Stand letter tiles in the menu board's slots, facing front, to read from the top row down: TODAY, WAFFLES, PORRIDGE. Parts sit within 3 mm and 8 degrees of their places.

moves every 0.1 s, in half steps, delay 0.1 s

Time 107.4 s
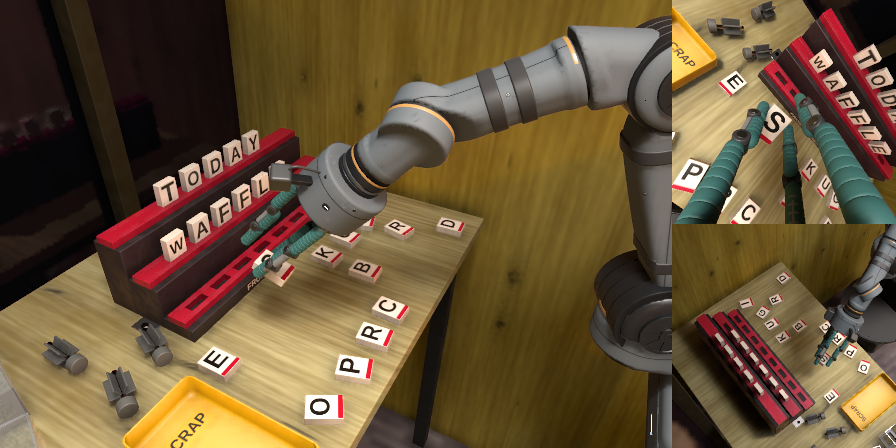C533 R475603399433571521436430532043e580534374

R508460595513504520500
R507464597513504520500
R508470602513504520500
R507476604513506520500
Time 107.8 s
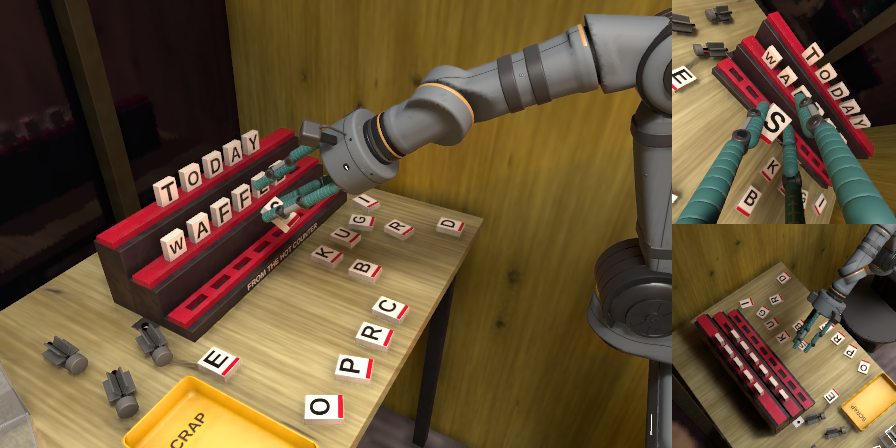C533 R477594420424558529448419526043e587533381

R508480602515506521500
R506484601515506521500
R506490606513506520500e483508541
R506498606513506520500
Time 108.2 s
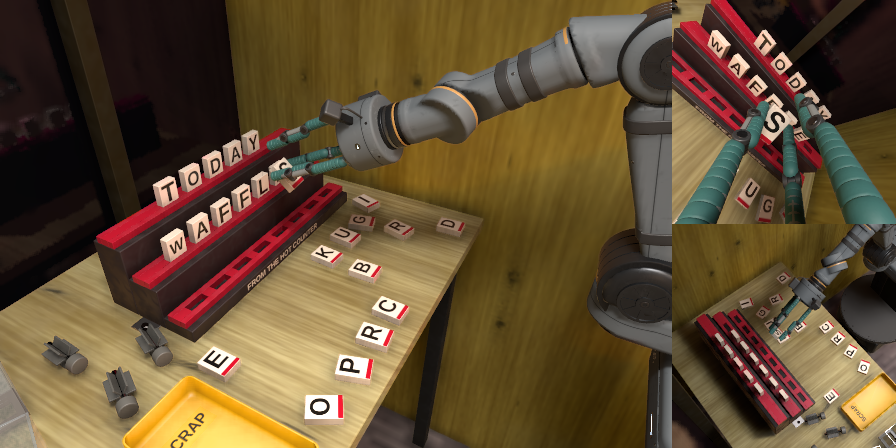C533 R479590440418544537461410519043e587534391

R505504603512506522500
R504510605512506522500
R503518604514506523500
R500530597514506523500
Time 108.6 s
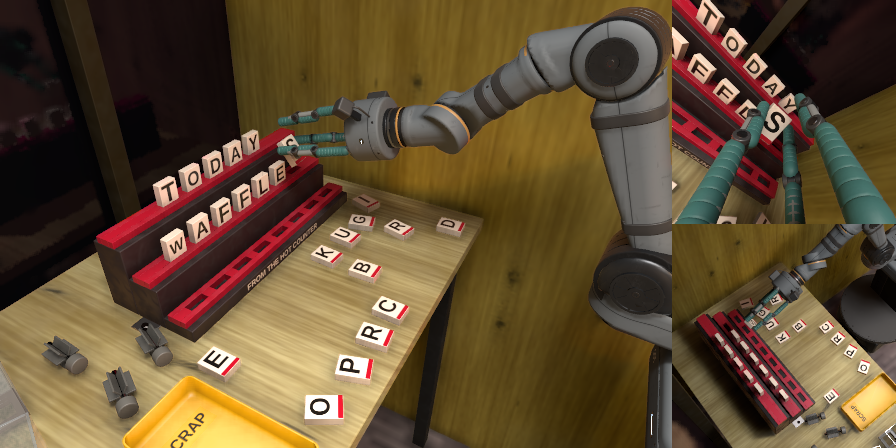C533 R480590467414525544478403511043e581538404

R496540588514504526500
R492552571515502529500
R492556550517502530500
R494544525514502526500
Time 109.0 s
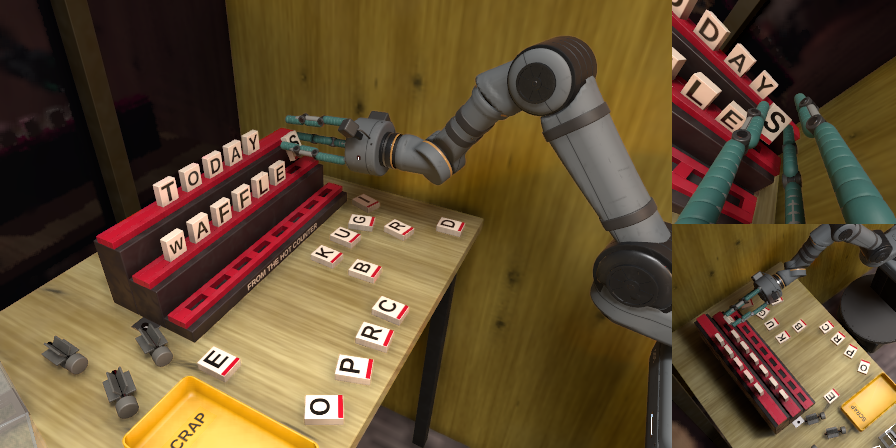C533 R480599486413503548497400501043e570552423

R496526507510500521500
R498508499507500512500
hold
hold
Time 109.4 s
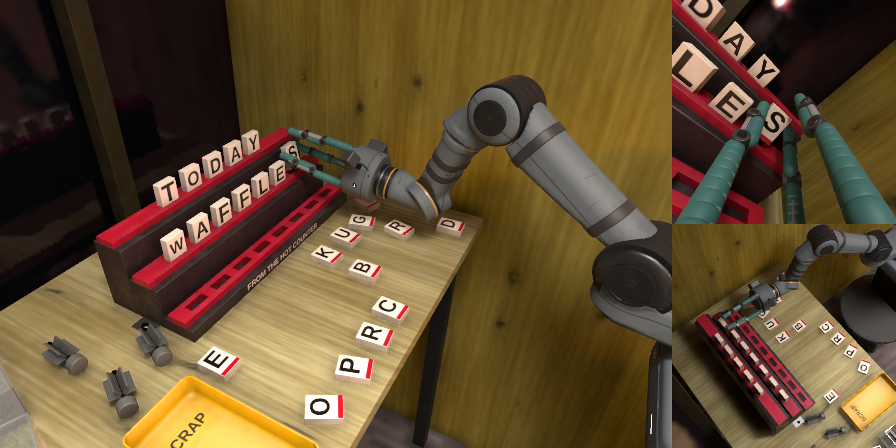C533 R479606490414486548512401493043e563566432

hold
R498502499
hold
R500504500499500502500
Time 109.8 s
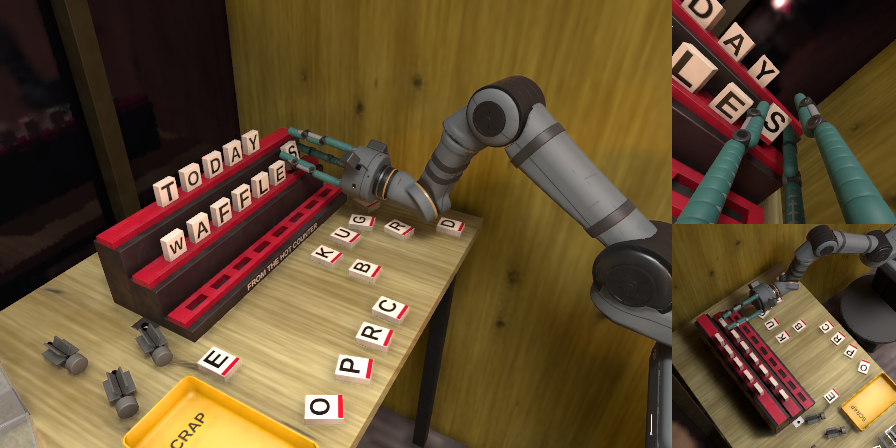C533 R479606490414486549512401492043e563566432

R500510500496500502500
R501514498496500502500
R501514498
R504518498
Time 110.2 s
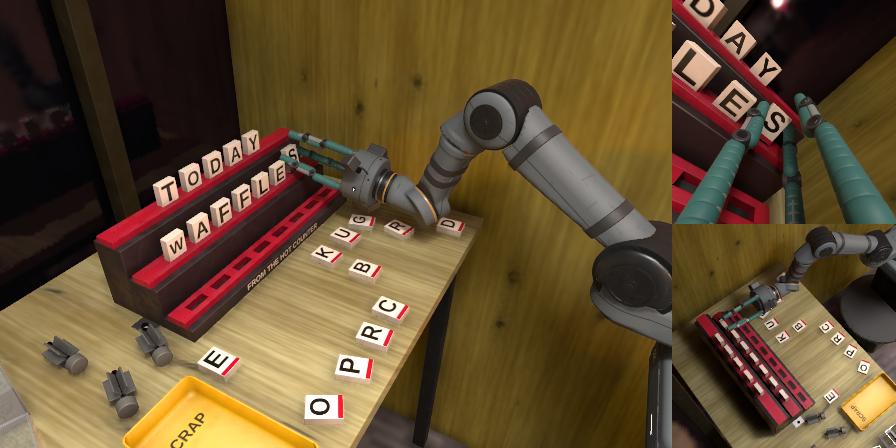C533 R479608489414485549513401494043e562567432

R508516495
R509512494
hold
R503504499498500499500
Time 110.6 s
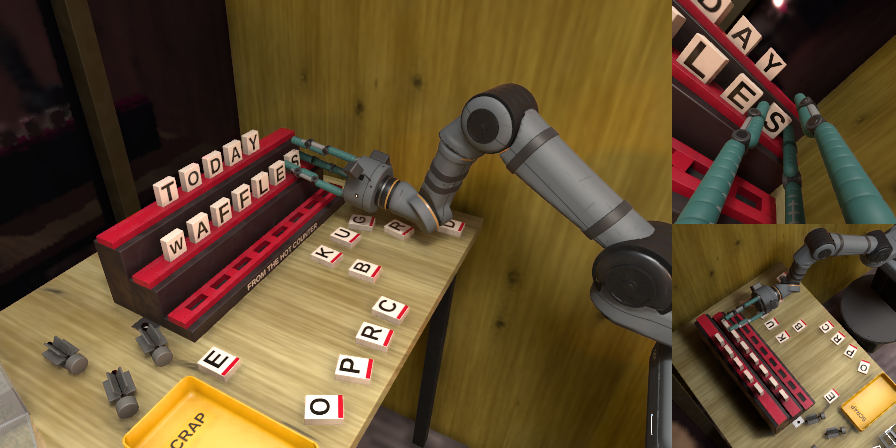C533 R480610489414485549514401494043e561569433

hold
hold
R500504500
R500504500498500499506
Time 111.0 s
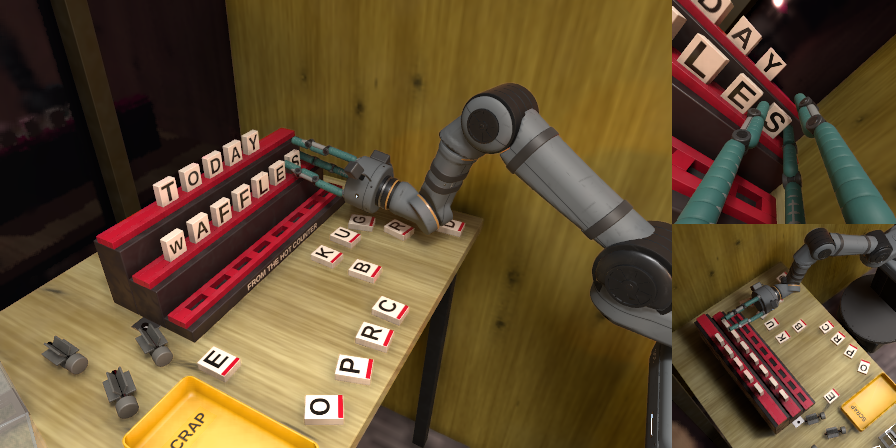C533 R480611488414485549514401494043e561569433

hold
hold
hold
R509496496497500493500
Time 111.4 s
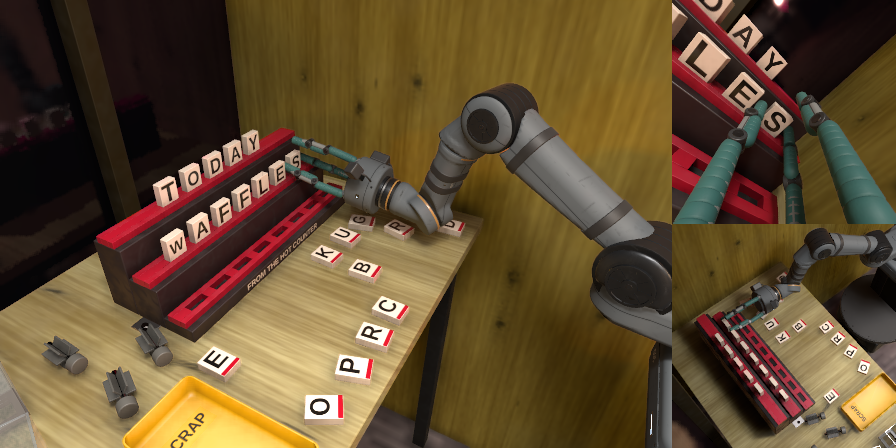C533 R480611488414486549514401495049e561569433

R522488488490500482500
R532478476487500473500
R535478460487498468500
R532486442488498466500
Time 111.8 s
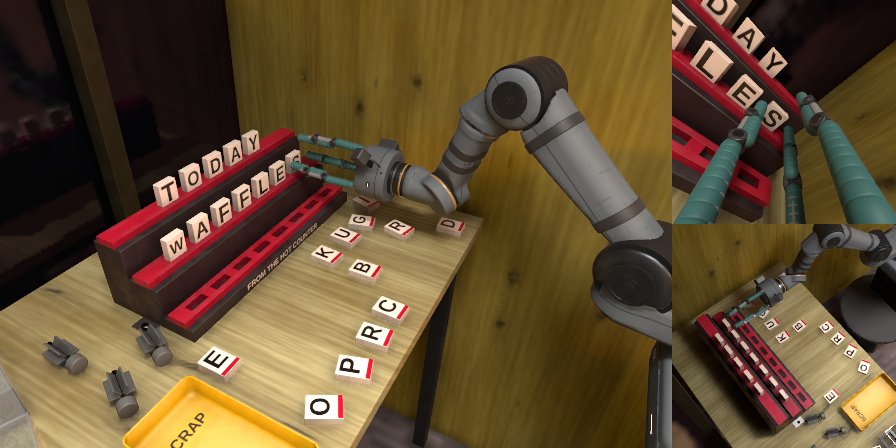C533 R485609486413499550502400501049e568558428

R527494420490498467500
R522500402491496470500
R518506398491496470500
R514510397489494469500
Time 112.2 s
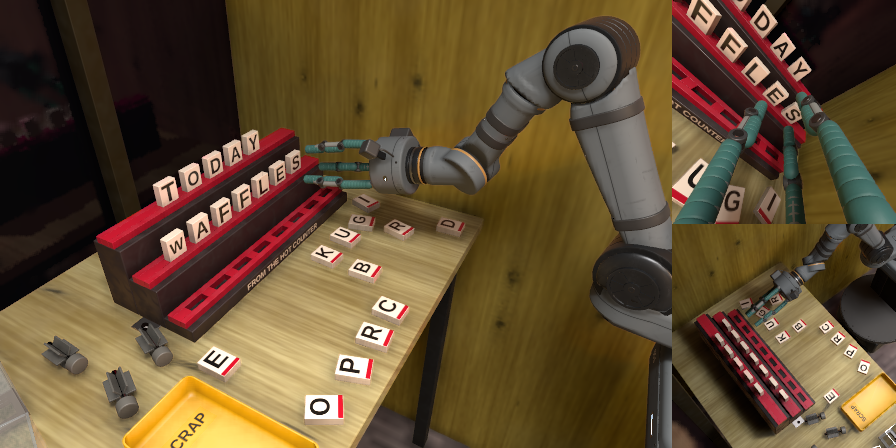C533 R492607466416526547475404509049e578541411

R512512396488494471500
R512514396489492472500
R512518396489492472500
R511518398488492471500
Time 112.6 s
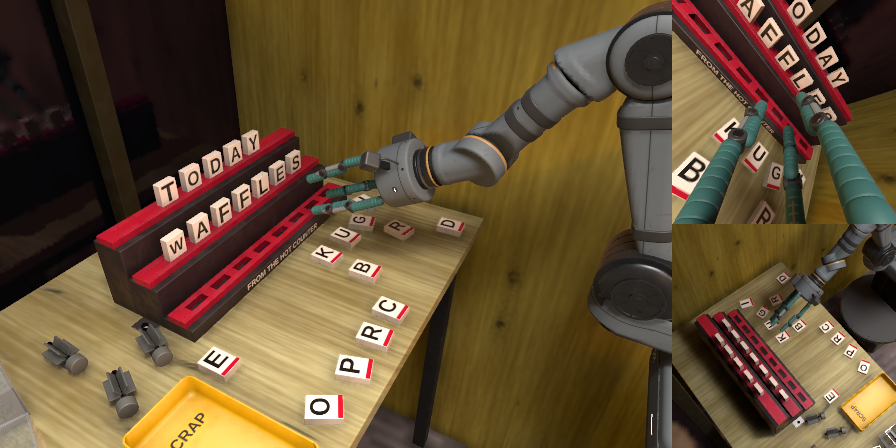C533 R495610444421548540454412515049e587534393

R509520397486490470500
R507520396486490470500
R506522397488490471500
R505524396487490473500
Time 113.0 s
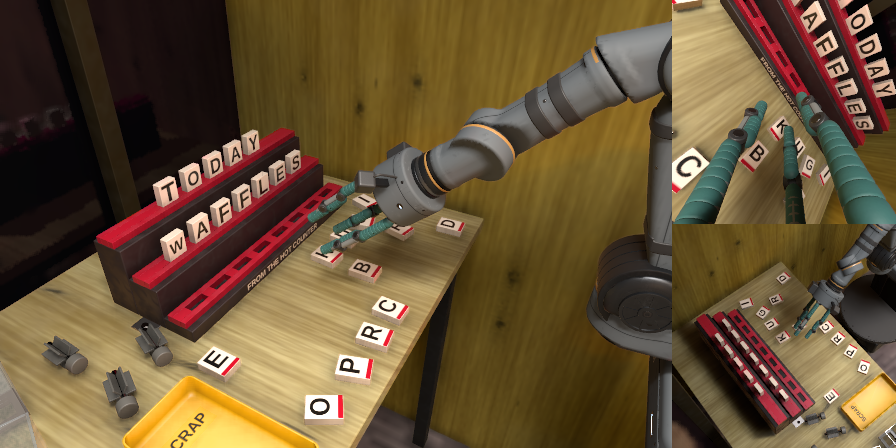C533 R498614421432567529435426519049e593532381

R507526396487492473500
R508528398488492471500e481502478
R508530398488492471500
R509534404486494470500
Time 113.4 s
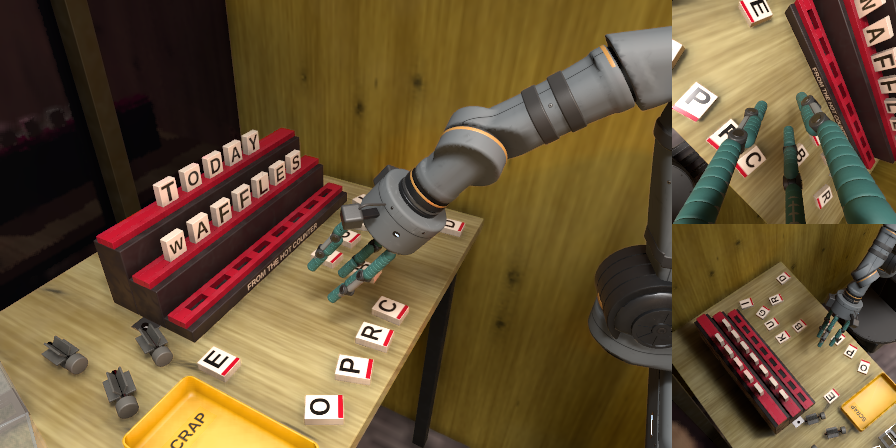C533 R499620399447583519420444520049e591532374

R508536406487494468500
R507538419489494469500
R504538438489492469500
R501532461489494469500
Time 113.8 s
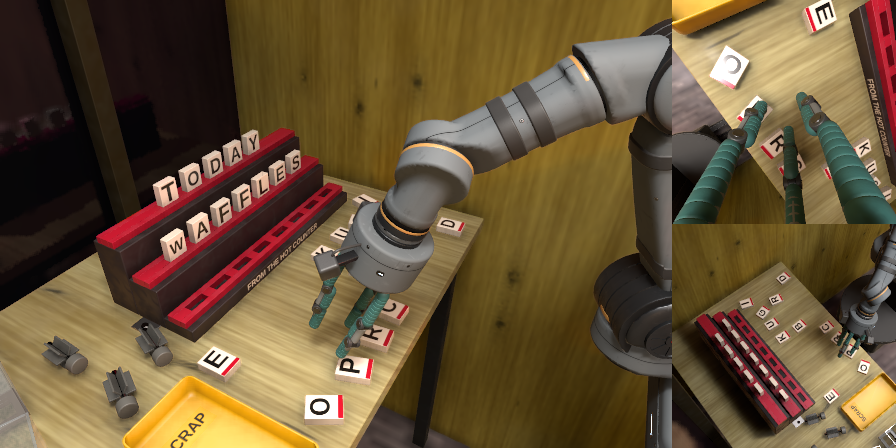C533 R501627381465593510409464521049e581534370

R500524481492496476500
R500516493495496485500
hold
hold
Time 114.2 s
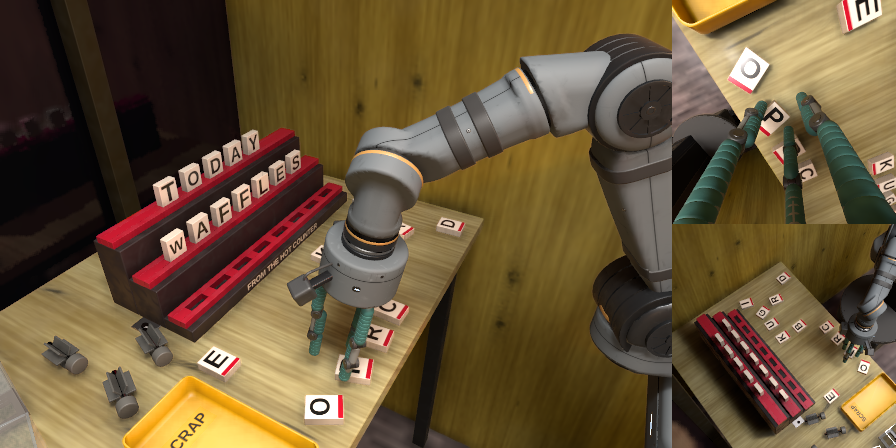C533 R501633375483598503403483518049e569538370

hold
hold
R499514502500502500504
R498526503
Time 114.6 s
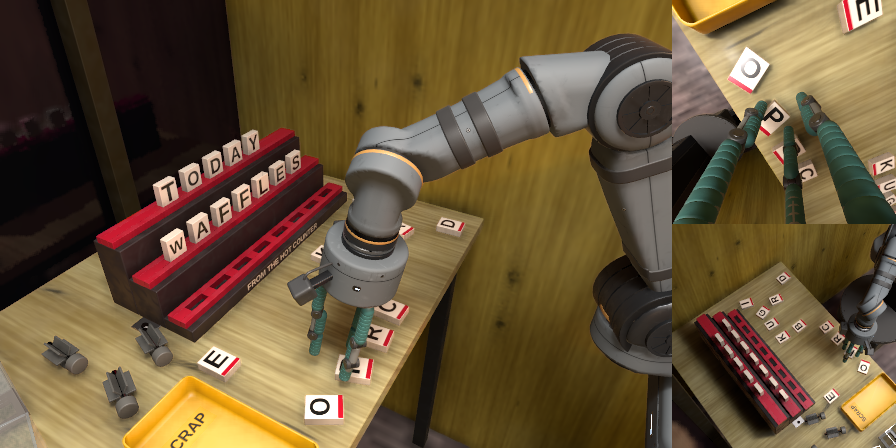C533 R501633376482598503403482518049e569538370

R499524502
R502514501
R500506500
hold
